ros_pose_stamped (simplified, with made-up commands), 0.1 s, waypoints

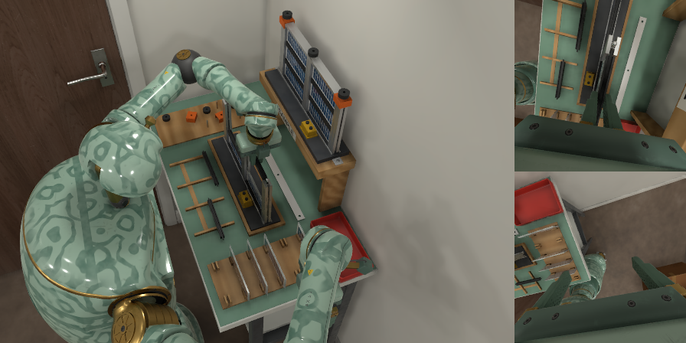R 438 -257 267, 1 0 -100, 0 -100 0, 110. L 458 197 199, -1 16 -99, 100 4 0, 11. Base. Camera 176 -625 1259, 20 58 -79, 95 -32 1
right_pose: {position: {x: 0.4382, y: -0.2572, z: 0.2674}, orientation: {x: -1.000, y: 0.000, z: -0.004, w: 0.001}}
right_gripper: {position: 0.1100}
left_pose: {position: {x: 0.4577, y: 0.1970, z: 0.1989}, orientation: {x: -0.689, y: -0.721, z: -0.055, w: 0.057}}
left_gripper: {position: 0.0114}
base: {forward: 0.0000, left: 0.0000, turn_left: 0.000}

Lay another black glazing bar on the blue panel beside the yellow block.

right_pose: {position: {x: 0.4382, y: -0.2570, z: 0.2675}, orientation: {x: -1.000, y: 0.000, z: 0.000, w: 0.000}}
left_pose: {position: {x: 0.4575, y: 0.1976, z: 0.1784}, orientation: {x: -0.690, y: -0.720, z: -0.049, w: 0.056}}
left_gripper: {position: 0.0084}
base: {forward: 0.0001, left: 0.0004, turn_left: -0.001}
